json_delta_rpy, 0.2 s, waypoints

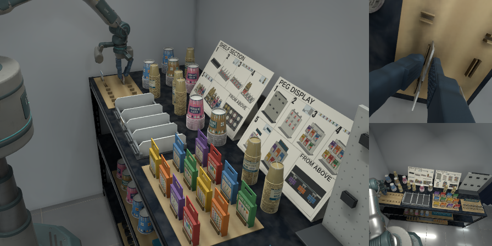R 606 392 43, -1 10 -100, -100 -2 1, 12. Base. Camera 255 -1256 746, 34 79 -51, 92 -38 2

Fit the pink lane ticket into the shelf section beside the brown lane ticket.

{"arm": {"position": {"x": 1.9, "y": -0.1, "z": -6.7}, "rotation": {"roll": 0.1, "pitch": -0.2, "yaw": 0.0}}, "base": {"forward": -0.2, "left": 0.1, "turn_left": 0.0}}
